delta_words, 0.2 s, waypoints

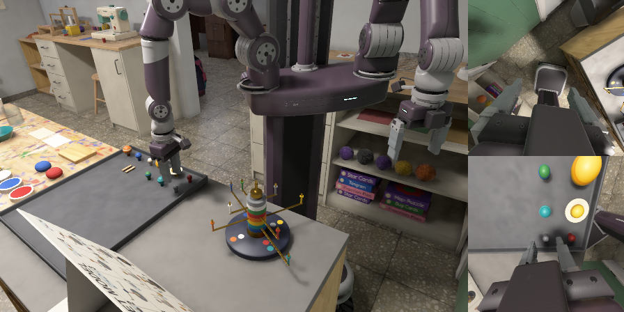R -226 548 822, 1 100 0, 45 0 89, 40. L 408 403 657, 0 100 0, -99 0 -14, 94. Base. Camera 621, -3 51 86, 100 6 0

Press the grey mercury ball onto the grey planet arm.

R left 1 down 1 away 1 tipleft 1 L right 1
